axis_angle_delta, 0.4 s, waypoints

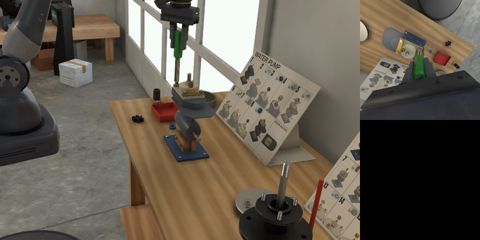R 549 -123 352, -1 0 -100, -51 86 1, 25. Base. Camera -101 -1210 700, 47 77 -43, 86 -51 4

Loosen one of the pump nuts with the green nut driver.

position: 0.0 0.0 -0.2; rotation: 0.04 0.18 -0.98 0.5; gripper: 0.0
base: 0.0 0.0 0.0
